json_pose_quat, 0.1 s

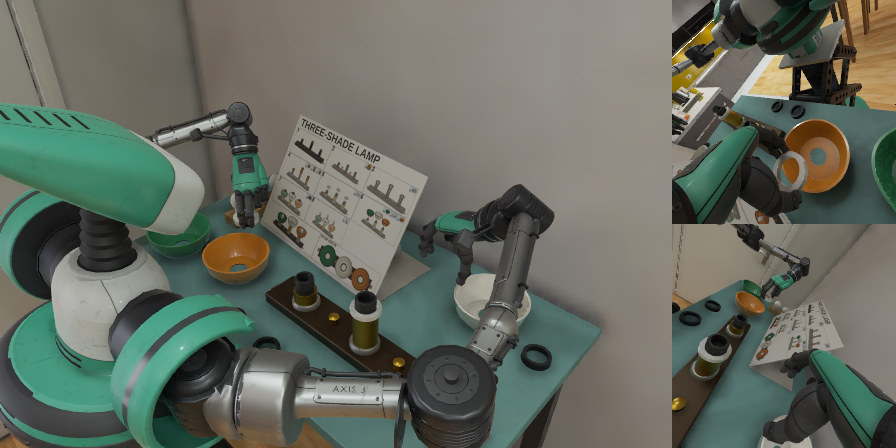R 540 -232 194, 2 14 -99, 16 98 14, 72, tips 15 3 124, 24 90 126, 6 90 125, -10 40 66, -21 39 59. L 445 242 126, 1 1 -100, 55 83 1, 53, tips 15 -12 124, 23 -80 125, 6 -81 125, -10 -42 57, -22 -41 51. Base. Camera -140 -652 823, 57 59 -57, 71 -70 -1
{"right": {"position": [0.540, -0.232, 0.194], "rotation": [0.006, 0.083, 0.994, 0.071], "gripper": 0.072, "thumb": [0.015, 0.003, 0.124], "index": [0.024, 0.090, 0.126], "middle": [0.006, 0.090, 0.125], "ring": [-0.010, 0.040, 0.066], "little": [-0.021, 0.039, 0.059]}, "left": {"position": [0.445, 0.242, 0.126], "rotation": [0.001, 0.288, 0.958, 0.007], "gripper": 0.053, "thumb": [0.015, -0.012, 0.124], "index": [0.023, -0.080, 0.125], "middle": [0.006, -0.081, 0.125], "ring": [-0.010, -0.042, 0.057], "little": [-0.022, -0.041, 0.051]}, "base": [0.000, 0.000, 0.000]}

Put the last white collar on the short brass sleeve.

{"right": {"position": [0.539, -0.232, 0.194], "middle": [0.006, 0.091, 0.125], "ring": [-0.010, 0.040, 0.065]}, "left": {"position": [0.438, 0.184, 0.129], "rotation": [0.002, 0.313, 0.950, 0.000], "gripper": 0.039, "thumb": [0.016, -0.021, 0.123], "index": [0.023, -0.075, 0.124], "middle": [0.006, -0.077, 0.124], "ring": [-0.011, -0.042, 0.056], "little": [-0.021, -0.041, 0.052]}}
